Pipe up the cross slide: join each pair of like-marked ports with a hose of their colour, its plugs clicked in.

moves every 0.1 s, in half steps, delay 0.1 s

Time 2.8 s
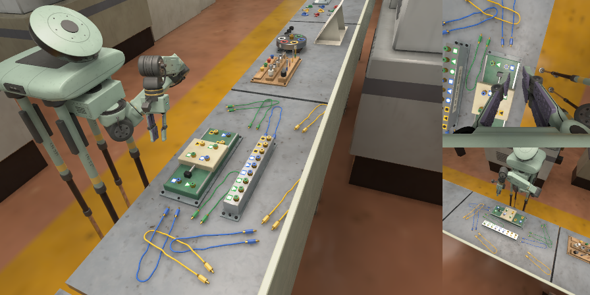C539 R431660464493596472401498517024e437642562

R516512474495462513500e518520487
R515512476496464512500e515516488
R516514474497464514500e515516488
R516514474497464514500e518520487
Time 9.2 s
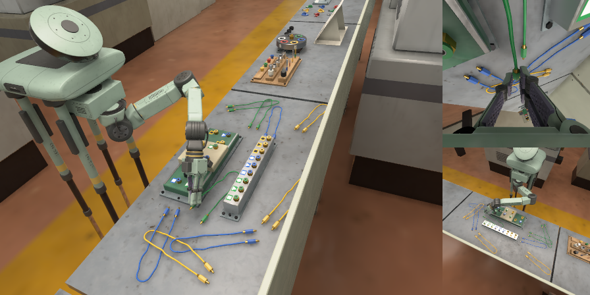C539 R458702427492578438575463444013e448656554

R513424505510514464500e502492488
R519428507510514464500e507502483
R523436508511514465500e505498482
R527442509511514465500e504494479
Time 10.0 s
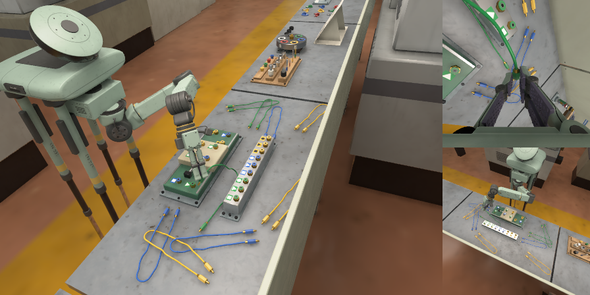C539 R469675431524584451533446423013e449652547

R545480514516514465500e497490492
R544486516517514468500e505504491
R545492517518514469500e504504493
R545498514518514469500e498494499
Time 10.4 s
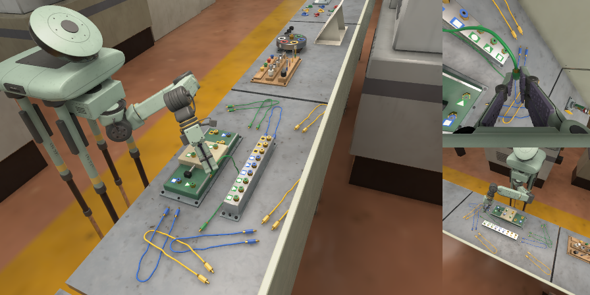C539 R478672434537582457515449415013e449652545

R542500515519514467500e498496499
R538504513521512468500e506512497
R535512511520512470500e506514497
R533514510522512471500
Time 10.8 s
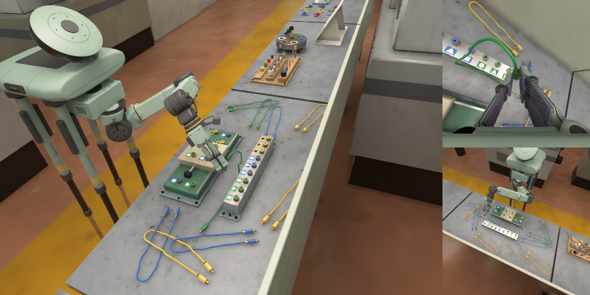C539 R488673437553577465493463407013e450653545

R526516511522512471500
R522520509524512472500e503506499
R520528506524512472500e510520494
R519534503525512473500e506512492
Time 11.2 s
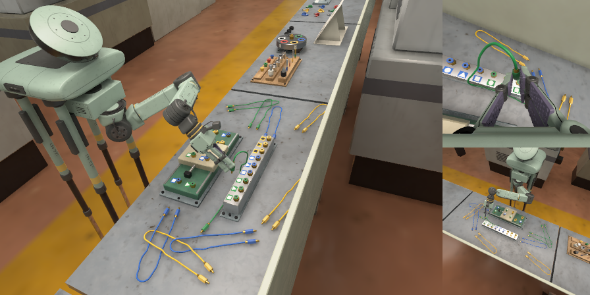C539 R492677439565571472480480404013e449653545

R514536503525510473500e501498494
R510542503525508474500
R509546500515506483500
R507544499506504492500
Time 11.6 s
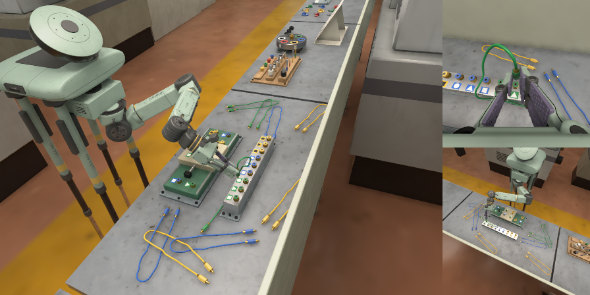C539 R495685440576562479471502404013e450654543

R504528500
hold
hold
hold
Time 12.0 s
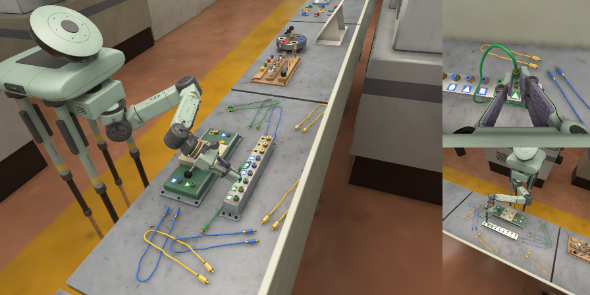C539 R496690440577561478470504405013e451656543

R504518500499498502500
R506534501498498504500
R504534500498500504500
R500524500
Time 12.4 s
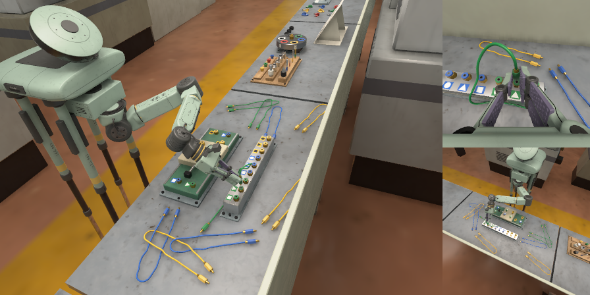C539 R497695440576562479471503404013e452658543

R500520500
R500522500
R500520500501500503500
R501524498
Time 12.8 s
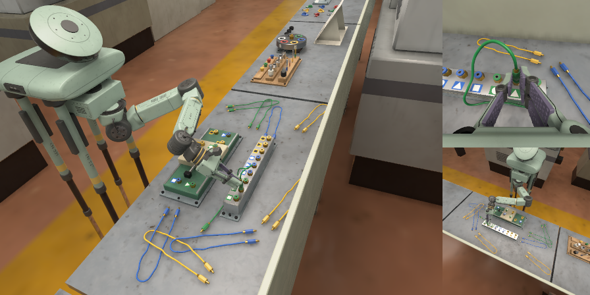C539 R497698440576561478471502404013e452660543

R503526499503500506500
R503530499503500508500
R503536499
R504540500503500511500
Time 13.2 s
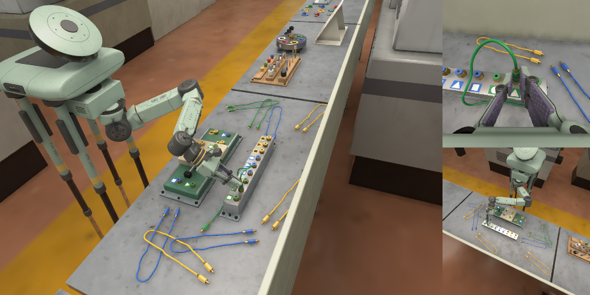C539 R497699440576562478471502404013e453661543

hold
hold
hold
hold
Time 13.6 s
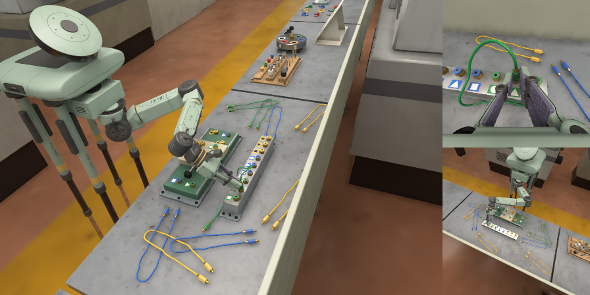C539 R497700440575562478471502404013e453662543

R503518499502500505500
R500508500501500503500
R500502500
R500498500502500501511
hold
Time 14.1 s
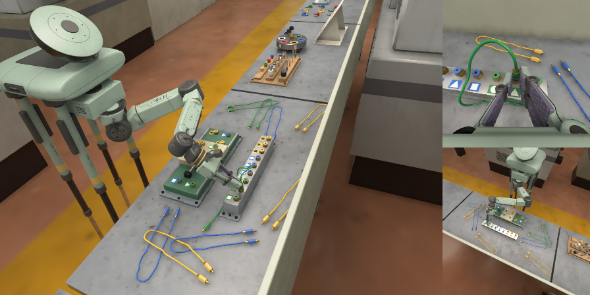C539 R497700440575562478471502404013e453661543

hold
hold
hold
R497498501
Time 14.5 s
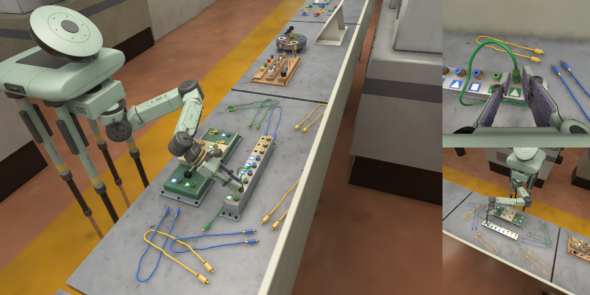C539 R497700440575563479471503404024e453661543

R495496502
R487488502
R479482505
R473474509
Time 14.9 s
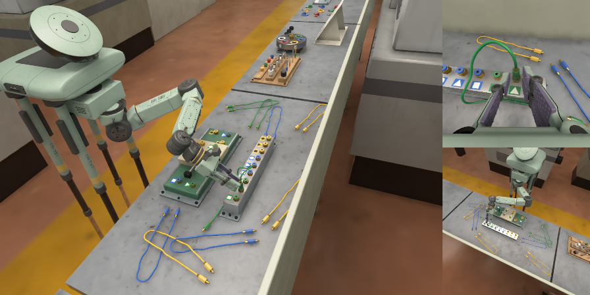C539 R495698440575563479471503404024e452660543

R470466509
R474450507
R481430506500498500500
R484416505e497488496
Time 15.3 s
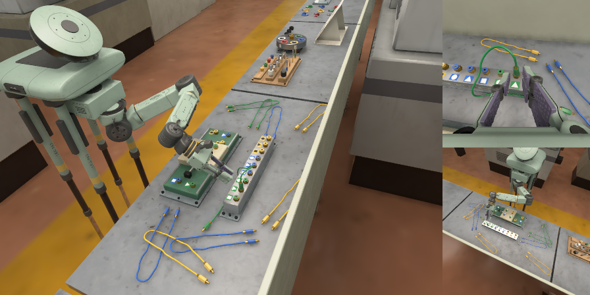C539 R489686442575563479471502404024e450654545

R484412505e498492495
R484412505
R485412503
R487422504
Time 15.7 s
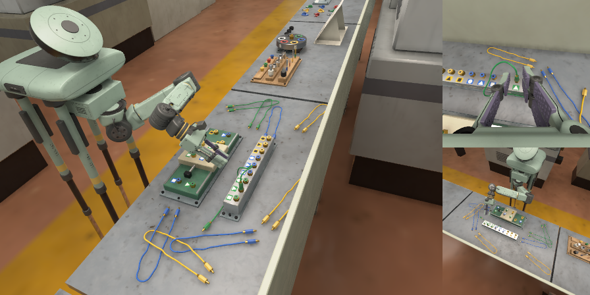C539 R485667443575563479471502404024e448649543

R489440503
R495464502
hold
hold
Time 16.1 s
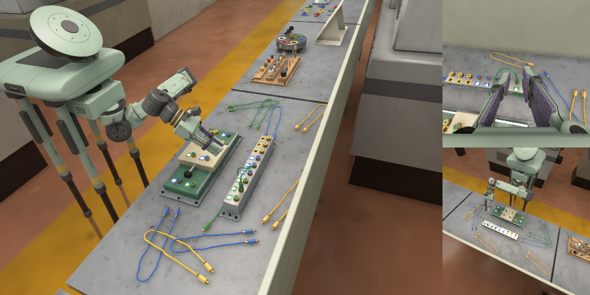C539 R484659444575563479471502404024e447645543

hold
hold
B500498500
B500494500
B500490500
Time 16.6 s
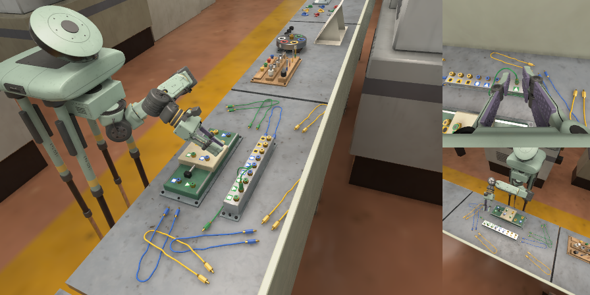C539 R484659443575563479471502404024e447645542

B500486500
B501482500
B501478500
B501474499
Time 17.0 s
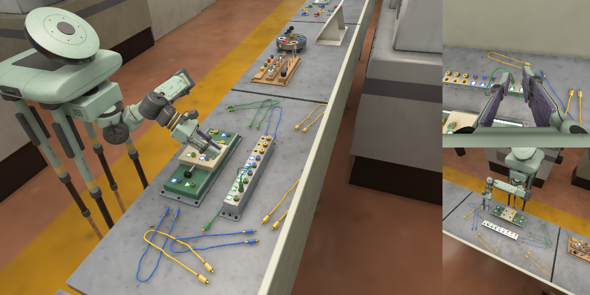C539 R481659438575563479471502404024e444645537

B501471499
B501468500
R500500500 B501464500
B501462499
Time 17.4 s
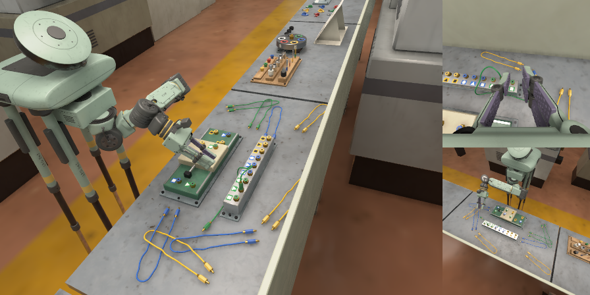C539 R477659427575563479471502404024e440645526

B501460499
B501458500
B501457500
B501456499
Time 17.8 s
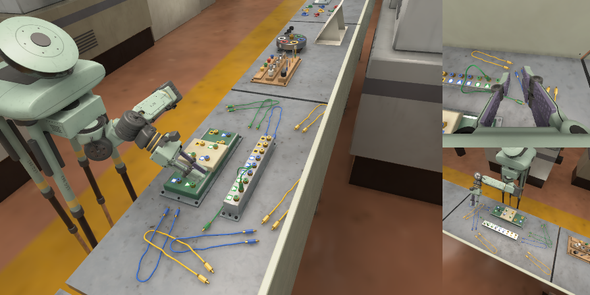C539 R470659411575563479471502404024e433645510

B501456499
B501455500
B501455500
B501456499
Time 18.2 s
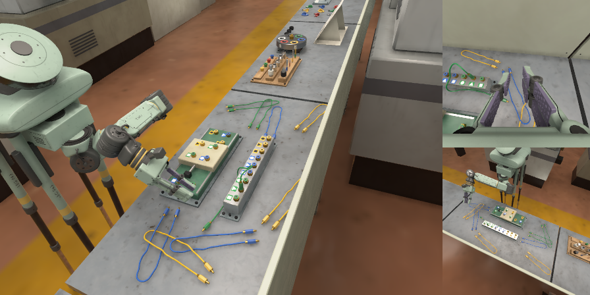C539 R462659393575563479471502404024e425645492

B501457499
B501459500
B501460500
B501462499
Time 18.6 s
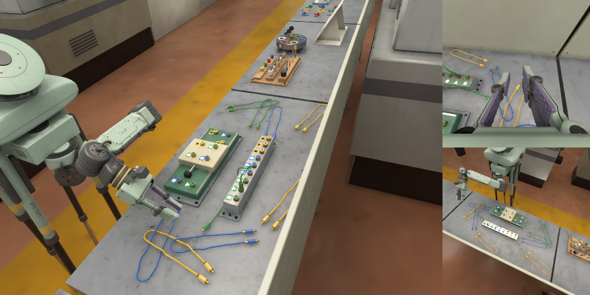C539 R454659376575563479471502404024e418645475

B501464499
B501468500
B501470500
B501474500
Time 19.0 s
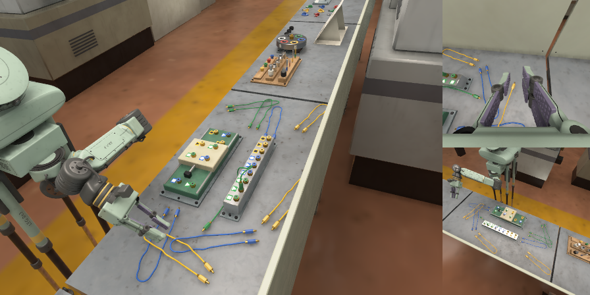C539 R447659360575563479471503404024e410645458

B501477499
B500481499
B500486500
B500490500
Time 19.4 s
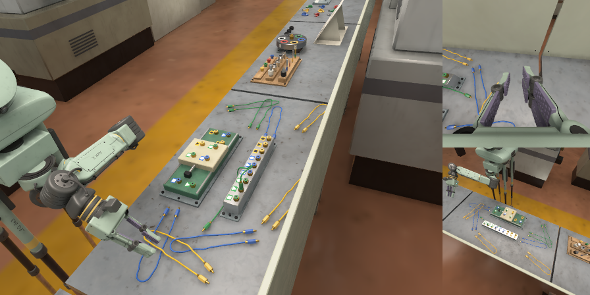C539 R443659352575563478470503405024e407645451

B500494500
hold
hold
hold
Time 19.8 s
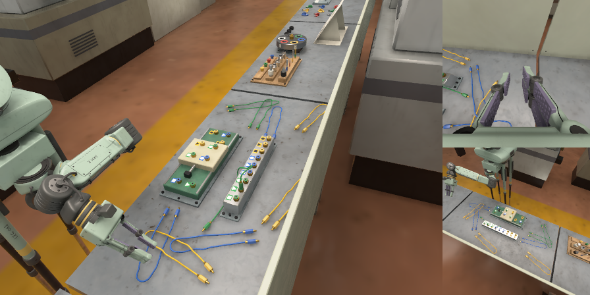C539 R442659349575563478470503405024e406645449

hold
R500500500499500502500
R502502505490496511500
R505506512482492522500
